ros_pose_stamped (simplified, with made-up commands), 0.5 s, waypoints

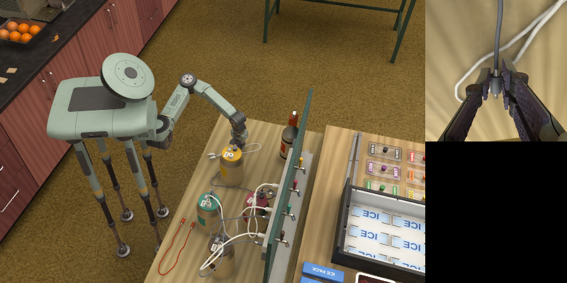R 661 80 46, 10 12 -99, -79 61 -1, 16. Base. Camera 504 -1463 1822, 0 67 -75, 100 -4 -4
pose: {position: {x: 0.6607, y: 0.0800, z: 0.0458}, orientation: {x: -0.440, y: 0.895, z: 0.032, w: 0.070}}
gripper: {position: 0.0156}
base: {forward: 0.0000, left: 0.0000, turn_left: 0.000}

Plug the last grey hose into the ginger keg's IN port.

pose: {position: {x: 0.6369, y: 0.1120, z: 0.1387}, orientation: {x: -0.485, y: 0.866, z: -0.067, w: -0.103}}
gripper: {position: 0.0000}
